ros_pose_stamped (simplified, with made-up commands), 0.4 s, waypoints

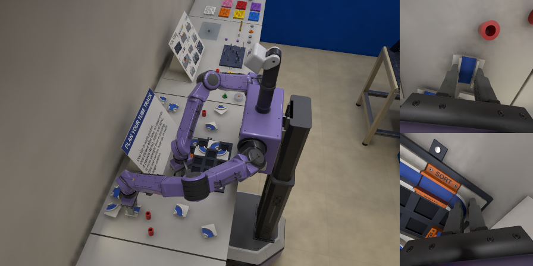R 379 171 33, 0 0 -100, 70 72 0, 16. L 550 395 28, 0 0 -100, 0 100 0, 33. Base. Camera 128 1169 1425, 11 -68 -73, -98 -20 3
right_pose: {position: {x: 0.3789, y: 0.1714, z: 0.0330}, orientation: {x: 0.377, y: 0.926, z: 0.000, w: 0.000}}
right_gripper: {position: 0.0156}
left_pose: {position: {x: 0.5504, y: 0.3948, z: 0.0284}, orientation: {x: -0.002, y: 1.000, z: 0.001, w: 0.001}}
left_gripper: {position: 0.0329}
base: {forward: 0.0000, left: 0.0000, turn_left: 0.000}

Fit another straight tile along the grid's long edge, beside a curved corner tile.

right_pose: {position: {x: 0.3779, y: 0.1656, z: 0.0673}, orientation: {x: 0.377, y: 0.926, z: 0.000, w: 0.001}}
left_pose: {position: {x: 0.5475, y: 0.3932, z: 0.0644}, orientation: {x: 0.012, y: 1.000, z: 0.001, w: 0.001}}
left_gripper: {position: 0.0004}
